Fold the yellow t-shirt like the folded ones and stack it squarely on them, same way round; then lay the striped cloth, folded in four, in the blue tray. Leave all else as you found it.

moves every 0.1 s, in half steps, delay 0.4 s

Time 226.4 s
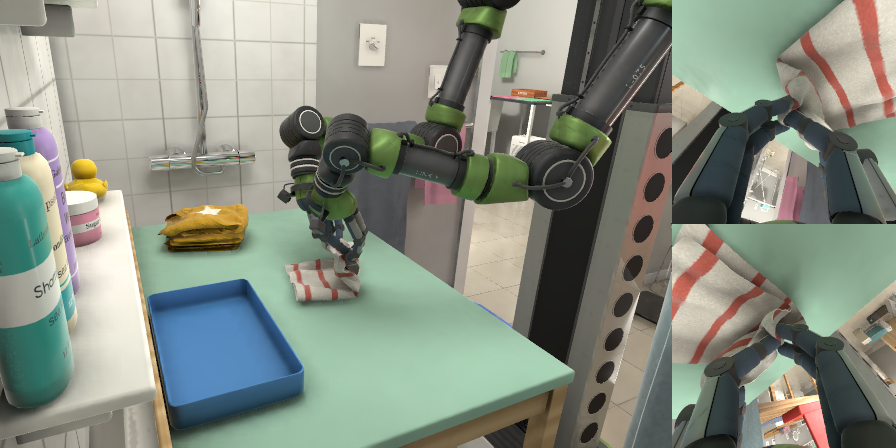C519 R506592482541590512534473590000t500488643i512499645m488499644e566551529 L514589456533592518416521550000t500509644i512497646m488502645e597547440

R500502500501500497500 L502504499502500495500
R494508496503500492500 L491514496505500488500
R488514495504500489500 L483522493505500484500
R486518494504500489500 L479526490505500484500
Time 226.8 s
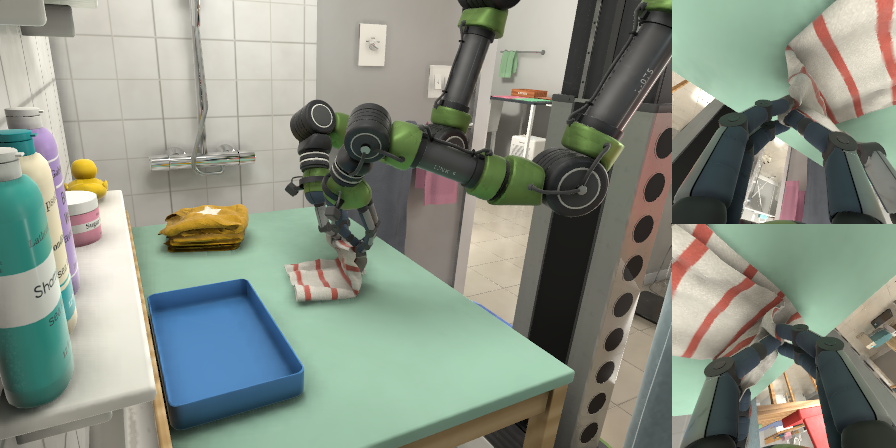C519 R508590484538592511535475590000t500488643i512499645m488499644e570552531 L519586458527595516414516549000t500509644i512497646m488502645e603549440

R483518493504500491500 L479528490505500484500
R484518495503500492500 L479528490506500486500
R486518494503500492500 L479528490505500488500
R486520494503500492500 L479528490505500488500
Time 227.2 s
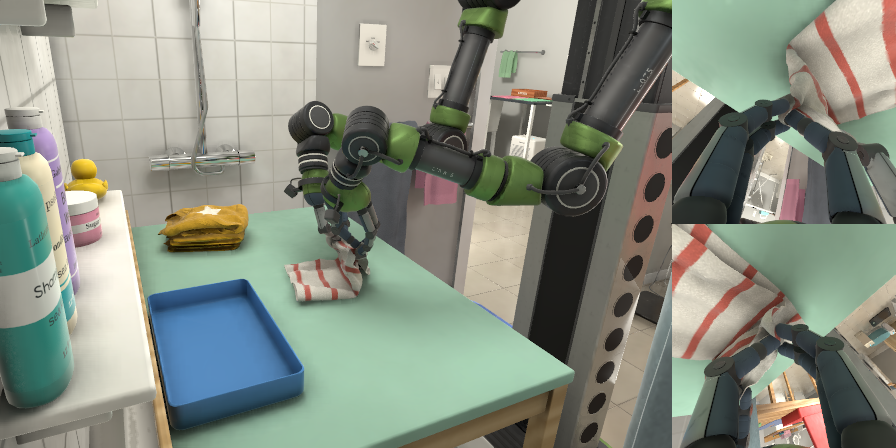C519 R507591483541590512534473590000t500488643i512499645m488499644e566551529 L517588458533593518416520550000t500509644i512497646m488502645e598547440

R486522494504500489500 L479528490504500489500
R483522493504500489500 L481530489504500489500
R486522494504500491500 L481528489504500489500
R489516496 L487520491
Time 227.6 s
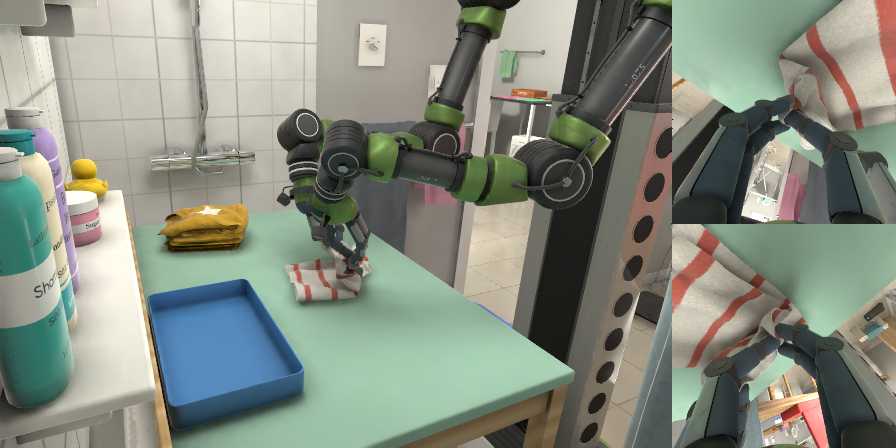C519 R504594482546588513532470590000t500488643i512499645m488499644e562550527 L514593456540589521418526550000t500509644i512497646m488502645e592544439

R496508497501500497500
L499504498
L503500501500500500500
R503498501
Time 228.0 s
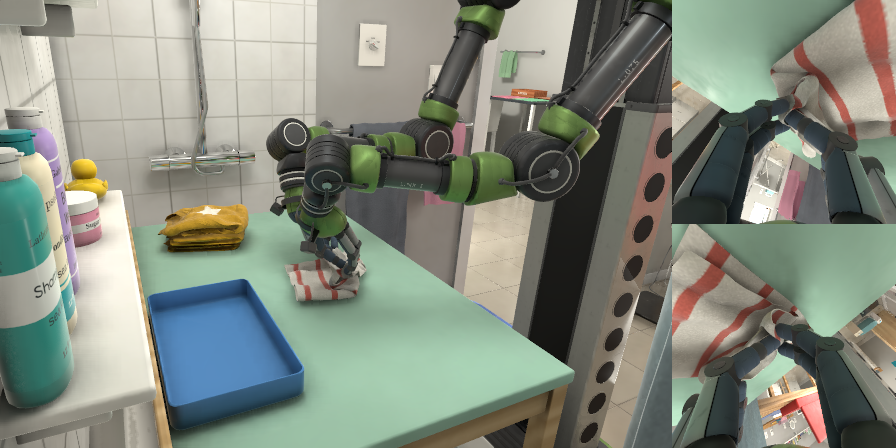C519 R502598481550585515530466589000t500488643i512499645m488499644e557548525 L511598455546586523419530551000t500509644i512497646m488502645e585540438

hold
hold
hold
R500500500501500502500t500523487i500482489m500484490 L496500496
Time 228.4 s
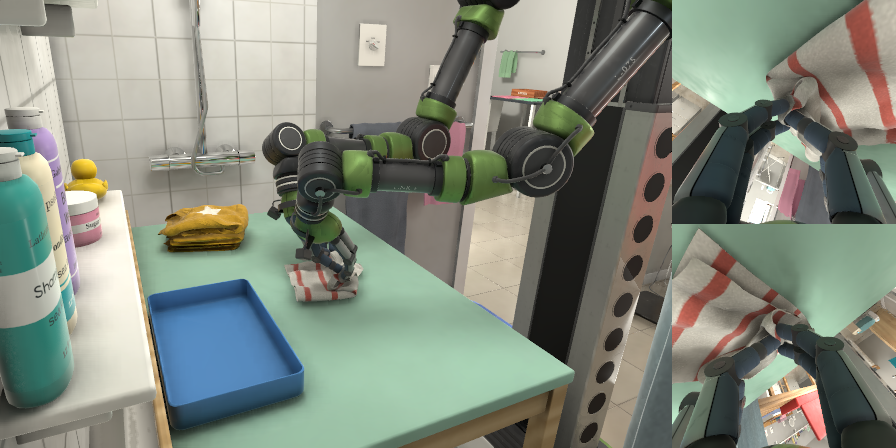C519 R501599481551585515530466589000t500488643i512499645m488499644e557547525 L510599455547585523420531551000t500509644i512497646m488502645e584539438

R497502499500500504500t500511495i500498496m500499497 L490500494
R497504499499500507500t500495501i500517501m500517501 L482500491
R495506498497500508500t500489503i500523502m500523503 L480500492
R496506500497500508500t500486503i500525502m500524502 L480500492
R495504498496500509500i500515501m500513501 L483500493
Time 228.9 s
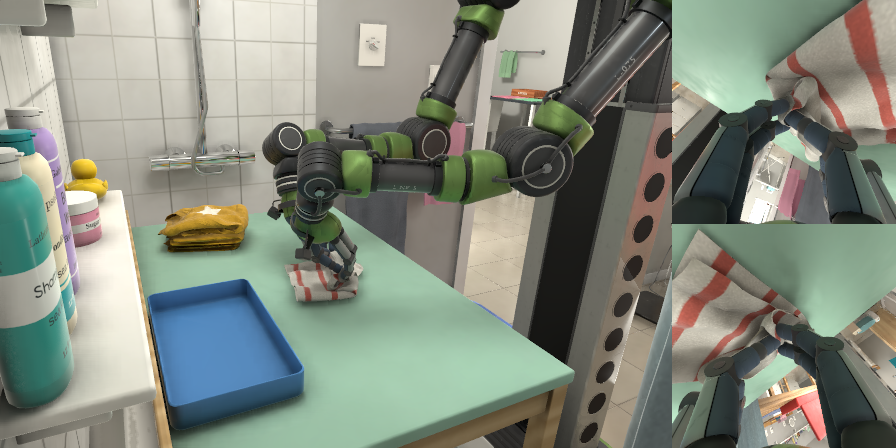C519 R501599481551585515530466589000t500488643i512499645m488500644e557547525 L509599454547585523420531551000t500509644i512497646m488502645e584539437

R496504497496500513500t500496500i500505500m500505500 L486500494
R496504497495500516500
R497504499494500519500t500501500m500499500
R495502498492500520500
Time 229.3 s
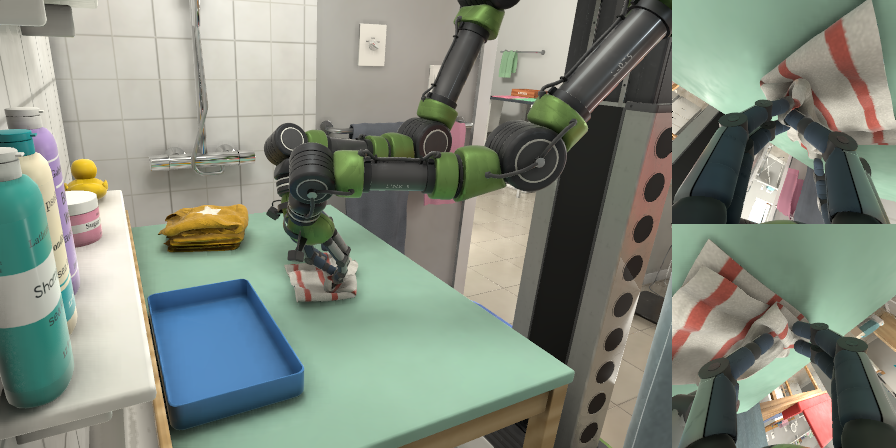C519 R500600481547587514532469589029t500477645i512523646m488523646e558548526 L506599453547585523420531551000t500509644i512497646m488502645e580536437

R494502496492500520500
R491502496492500520500
R487502493494500519500
R483502493495500516500
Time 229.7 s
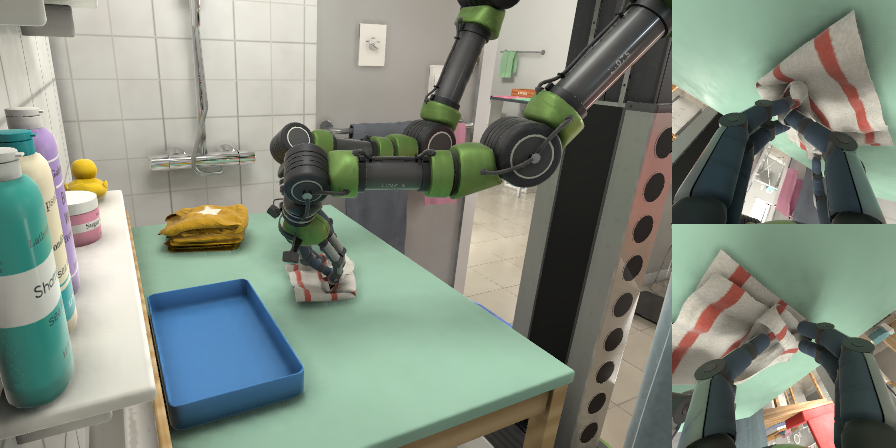C519 R499601480539591511534474590030t500476645i512523646m488523646e562549527 L505599453547585523420531551000t500509644i512497646m488502645e578535437

R474502489496500513500
R468500485496500511500
R460500482496500511500
R459502481496500511500
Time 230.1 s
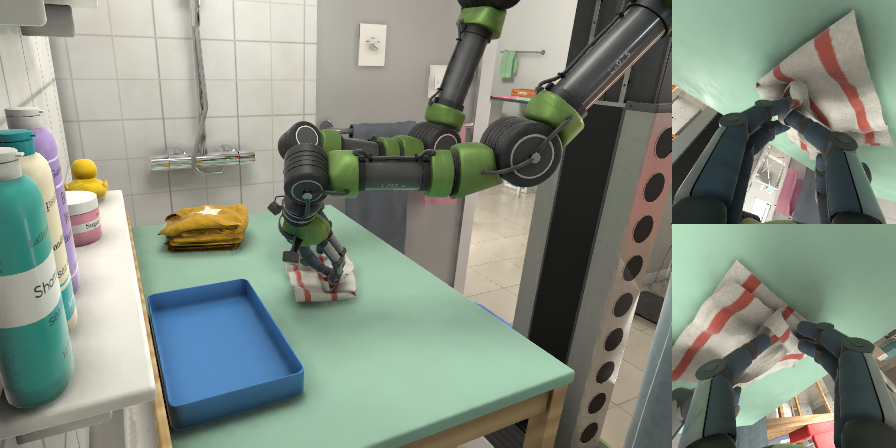C519 R497602479530595508537481591029t500476645i512523646m488523646e565551529 L505599453547585523420531551000t500509644i512497646m488502645e578535437

R456502480496500511500
R457500481496500511500
R460500482496500511500
R463500485496500511500
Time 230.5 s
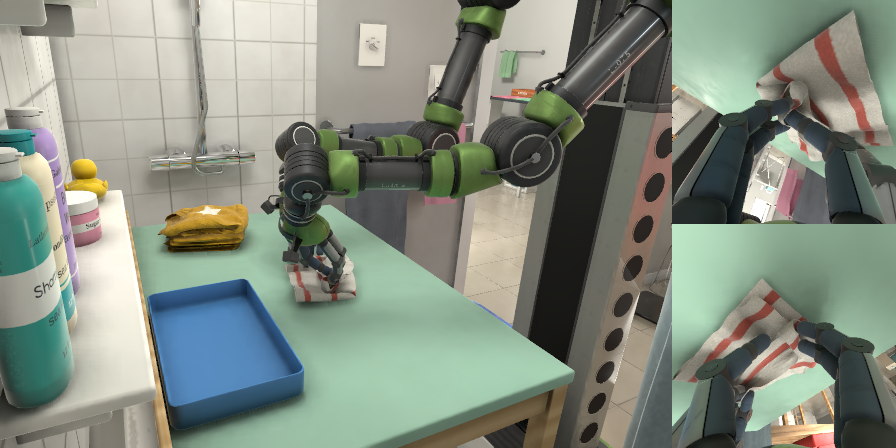C519 R491602477524597506537485592029t500476645i512523646m488523646e562550527 L505599453547585523420531551000t500509644i512497646m488502645e578535437

R472498489496500511500
R479498495496500511500
R488488499496500509500
R493478504
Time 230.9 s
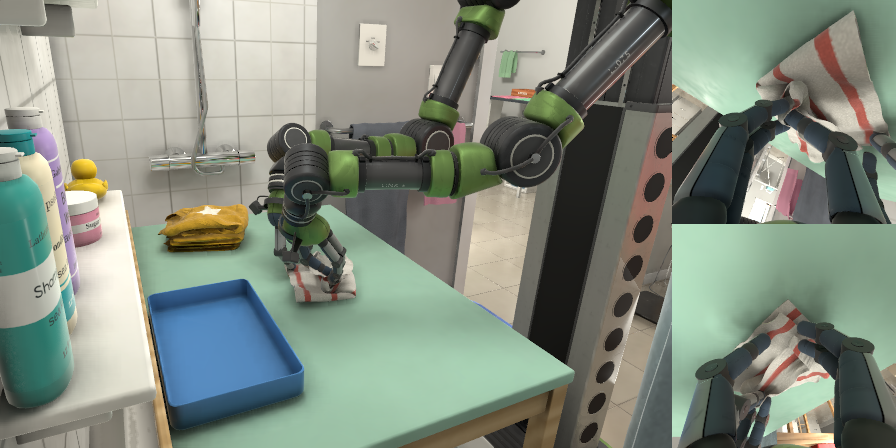C519 R484602474519598504538489592029t500476645i512523646m488523646e558548525 L505599453547585523420531551000t500509644i512497646m488502645e579535437

R496462506498500505500
R497450508498500505500
R500444509
R499446507
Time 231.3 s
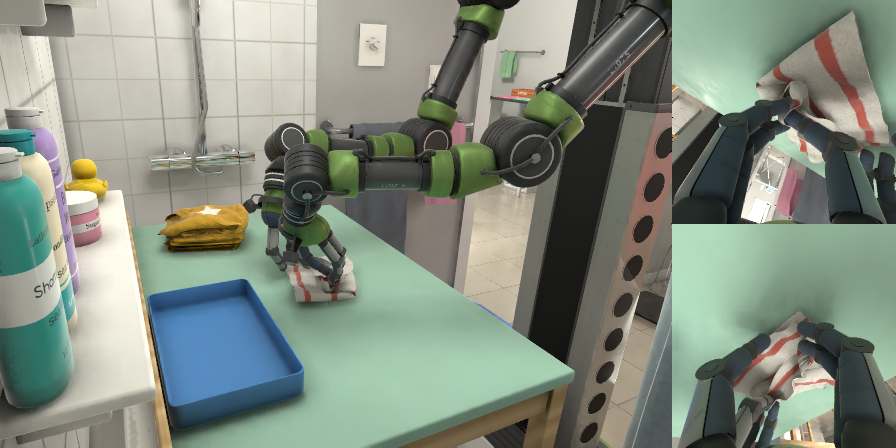C519 R481601474514599502539492592029t500476645i512523646m488523646e558548526 L505599453547585523420531551000t500509644i512497646m488502645e579535437

R501460506499500503500
hold
R503490501
hold
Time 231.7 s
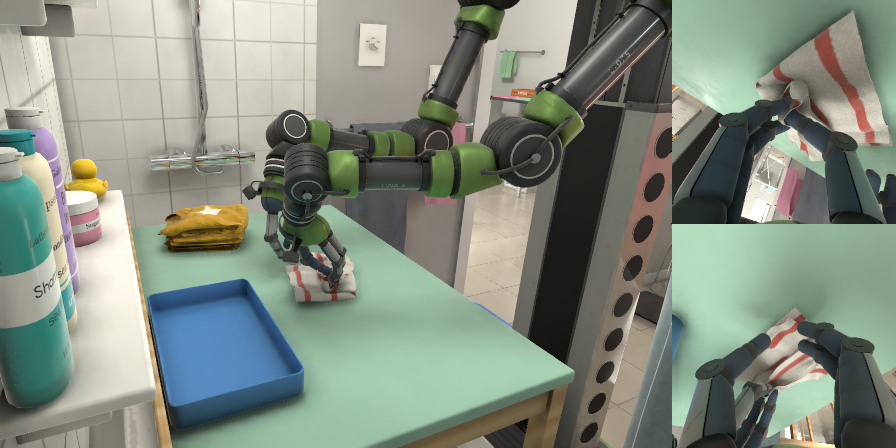C519 R480594475512599501539494592029t500476645i512523646m488523646e559548526 L505599453547585523420531551000t500509644i512497646m488502645e579535437

hold
R518492509498502501500t500504500i500496500m500497500
R535486520496504502500t500505500m500496500
R548484529495504503500i500496500
R552484532494504505500t500505500i500496500m500496500
